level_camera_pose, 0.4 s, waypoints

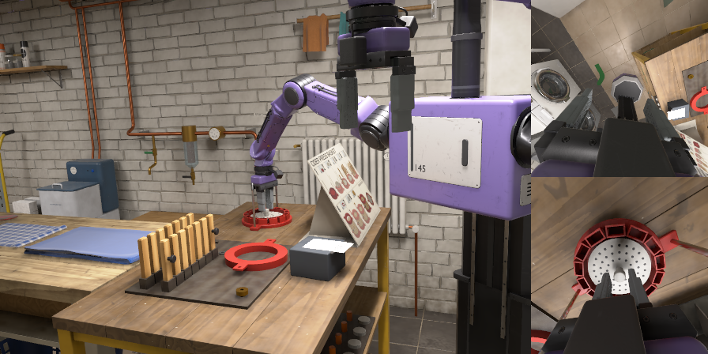R -23 439 1719, 0 100 0, 67 0 74, 32. L 149 58 679, 0 100 0, -52 0 85, 94. Base. Camera 494, -1 19 98, 100 6 0
R494610680500600500567500574032 L537515420500600500448500585094 B500500500

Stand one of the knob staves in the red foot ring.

R487575666500600499587500550032
